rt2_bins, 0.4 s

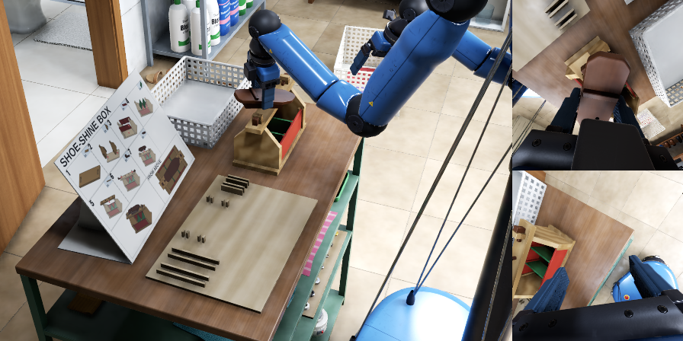R 398 -186 201, 42 4 -91, -56 -78 -29, 94. L 554 118 219, 13 -17 -98, 83 -52 20, 53. Base. Camera -273 1386 1152, 44 -66 -61, -83 -56 1

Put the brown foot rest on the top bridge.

0 128 128 128 128 128 128 0 135 106 128 111 144 179 137 128 128 128
